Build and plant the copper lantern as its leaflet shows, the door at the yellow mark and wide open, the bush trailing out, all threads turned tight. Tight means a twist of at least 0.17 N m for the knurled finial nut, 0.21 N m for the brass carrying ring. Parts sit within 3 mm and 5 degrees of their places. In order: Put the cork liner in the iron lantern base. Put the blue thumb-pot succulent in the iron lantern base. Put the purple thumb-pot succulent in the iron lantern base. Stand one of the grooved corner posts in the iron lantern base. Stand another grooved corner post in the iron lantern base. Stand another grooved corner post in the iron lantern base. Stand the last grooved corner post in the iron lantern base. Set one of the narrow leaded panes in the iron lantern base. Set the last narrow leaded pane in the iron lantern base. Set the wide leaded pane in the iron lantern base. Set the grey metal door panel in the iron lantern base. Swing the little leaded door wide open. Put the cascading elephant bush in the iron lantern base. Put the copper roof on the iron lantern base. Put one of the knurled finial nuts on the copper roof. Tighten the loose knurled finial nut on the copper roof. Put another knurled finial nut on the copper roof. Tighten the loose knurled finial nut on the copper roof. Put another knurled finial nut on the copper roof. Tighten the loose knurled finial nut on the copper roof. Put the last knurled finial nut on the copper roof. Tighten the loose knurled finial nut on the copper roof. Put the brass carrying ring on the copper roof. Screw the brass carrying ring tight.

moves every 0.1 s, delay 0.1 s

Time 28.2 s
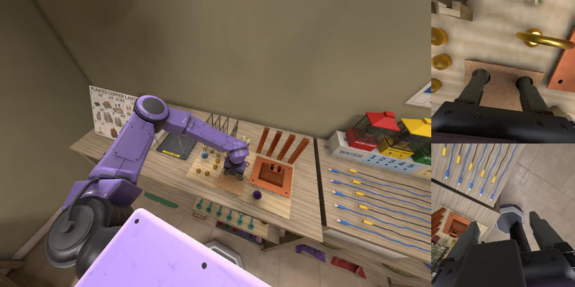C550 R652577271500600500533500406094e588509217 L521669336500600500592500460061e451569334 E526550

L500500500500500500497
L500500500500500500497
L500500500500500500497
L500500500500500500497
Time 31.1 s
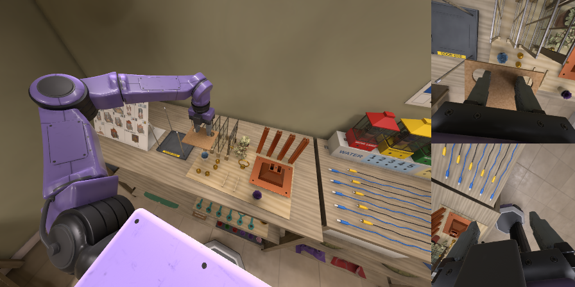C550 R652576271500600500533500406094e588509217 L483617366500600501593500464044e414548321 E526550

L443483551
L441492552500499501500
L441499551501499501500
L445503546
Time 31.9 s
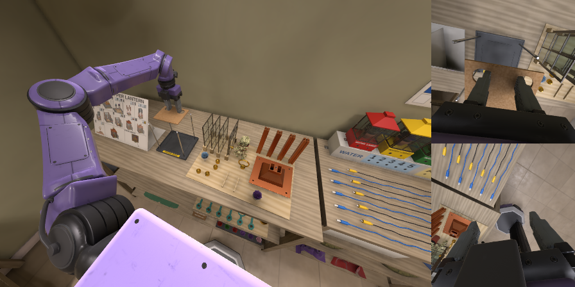C550 R652576270500600500533500406094e588509217 L447612397500600500594500465044e411550321 E526550

L493508505
hold
L500503501
hold
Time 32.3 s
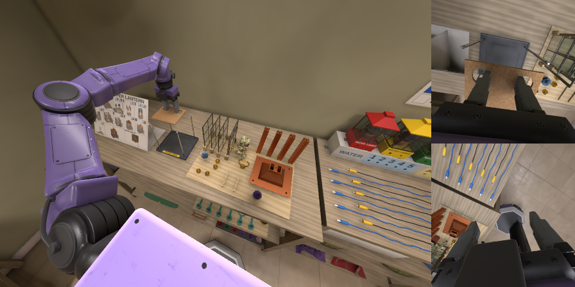C550 R652576270500600500533500406094e588509217 L444614399500600500594501465044e412552322 E526550

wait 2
L499506499
L499515498
L499531498
L500545499499500499500
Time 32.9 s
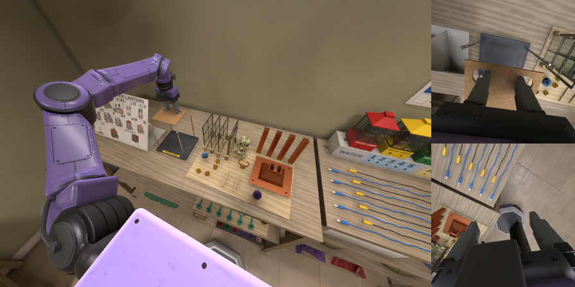C550 R652576271500600500533500406094e588509217 L444616399499600501594501465044e411552322 E526550

L500556500
L500561500
L500563500
L500562500501500500500
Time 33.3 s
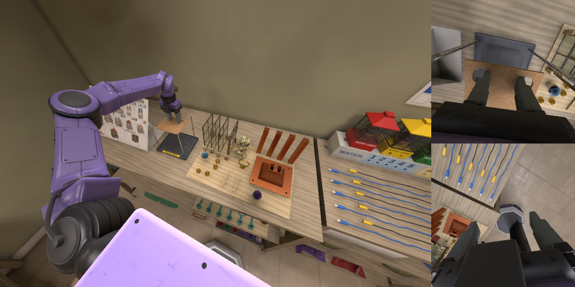C550 R652576270500600500533500406094e588509217 L444635399500600499594500465044e412559324 E526550

L499558500
L500551500
L500542500
L500533500
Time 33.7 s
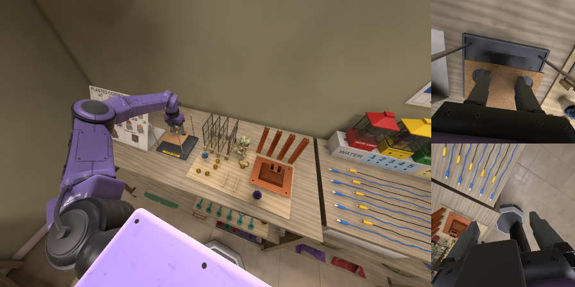C550 R652576270500600500533500406094e588509217 L443656399500600500594500465044e415568327 E526550

L500523500
L500514500
L500507500
hold
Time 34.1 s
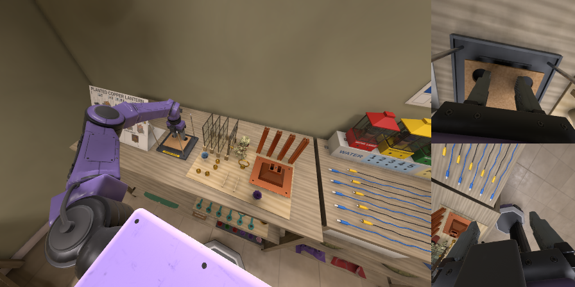C550 R652576270500600500533500406094e588509217 L443666399500600500594500465044e417573328 E526550

hold
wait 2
L500502500
L500504499
L500506499
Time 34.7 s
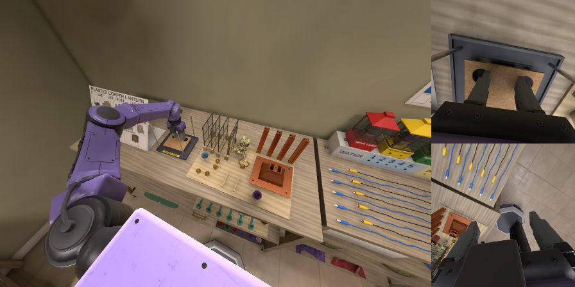C550 R652576270500600500533500406094e588509217 L443666399500600500594500465044e417573328 E526550

L500507499
L500506500
L500505500
L500505500
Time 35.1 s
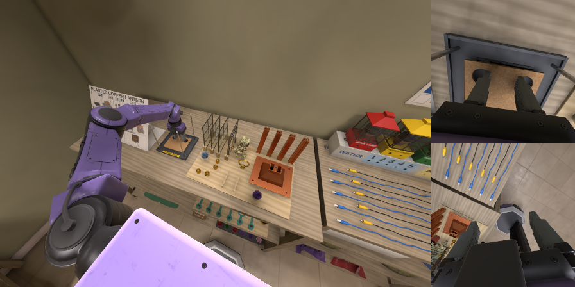C550 R652576270500600500533500406094e588509217 L443669398500600500594500465044e418574329 E526550

L500505500
hold
L500500500
hold
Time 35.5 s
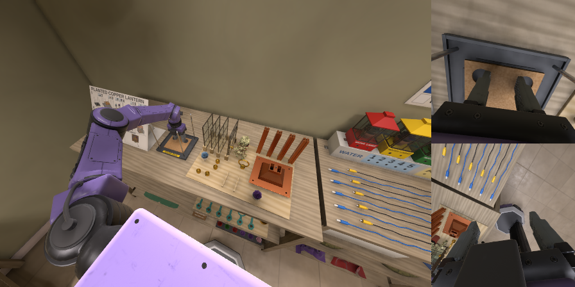C550 R652576271500600500533500406094e588509218 L443670399500600501594500465044e418575329 E526550

hold
hold
hold
hold
L501499500500500500521
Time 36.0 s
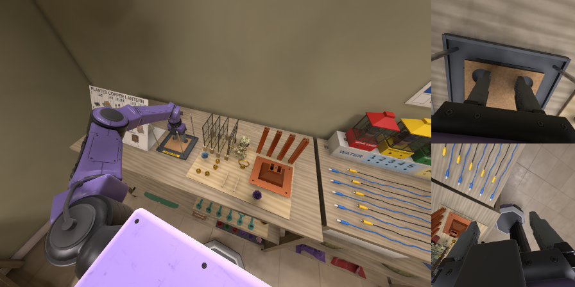C550 R652576271500600500533500406094e588509217 L443670398500600500594500465044e418575329 E526550

hold
hold
hold
L500497499
L500490500
